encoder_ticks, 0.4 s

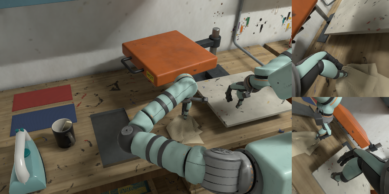R joints 134 54 -97 131 -126 81 -102, 417 -30 153, 0 -1 -100, 98 17 0, 32, tips 13 17 105, 18 61 105, 3 62 105. L joints 71 54 -46 112 99 -105 73, 507 128 54, -20 10 -97, -87 44 23, 0, tips 13 -30 106, 17 -44 106, 3 -42 108. Torso joints 185. Camera -271 556 832, 75 -24 -61, -32 -95 -1
3574,2657,942,3541,611,2969,888,32,13,17,105,18,61,105,3,62,105,2857,2658,1520,3322,3175,857,2875,0,13,-30,106,17,-44,106,3,-42,108,185

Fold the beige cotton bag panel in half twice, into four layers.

3574,2657,941,3541,611,2969,888,32,13,17,105,18,61,105,3,61,105,2871,2676,1530,3331,3200,852,2865,0,14,-46,101,16,-34,103,4,-34,103,185
